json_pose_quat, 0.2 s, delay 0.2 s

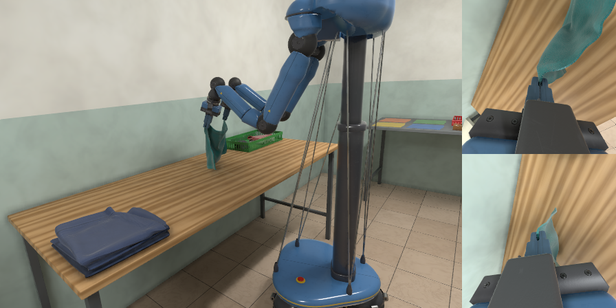R 598 -165 282, 40 -17 -90, -91 -21 -37, 4. L 584 117 281, 39 -8 -92, -92 -12 -38, 5. Base. Camera -91 1417 505, 37 -89 -26, -93 -37 -5
{"right": {"position": [0.598, -0.165, 0.282], "rotation": [0.066, -0.747, 0.627, -0.214], "gripper": 0.004}, "left": {"position": [0.584, 0.117, 0.281], "rotation": [0.102, -0.729, 0.654, -0.175], "gripper": 0.005}, "base": [0.000, 0.000, 0.000]}

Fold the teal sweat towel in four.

{"right": {"position": [0.587, -0.147, 0.285], "rotation": [0.069, -0.705, 0.670, -0.223], "gripper": 0.006}, "left": {"position": [0.585, 0.148, 0.286], "rotation": [0.110, -0.701, 0.681, -0.181], "gripper": 0.007}}
